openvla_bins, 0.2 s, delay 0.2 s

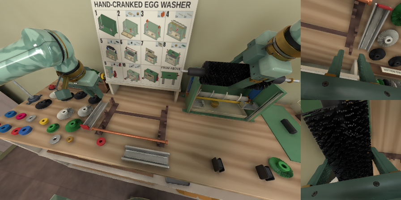R 284 -85 345, -9 25 97, -16 95 -26, 80. L -229 -23 423, 5 48 87, -98 -13 13, 31. Base. Head 11 45. Camera 455, 0 -71 -71

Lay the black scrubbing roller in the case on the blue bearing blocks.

151 114 151 128 128 128 161 128 128 128 128 128 128 71 128 128 128 128 128
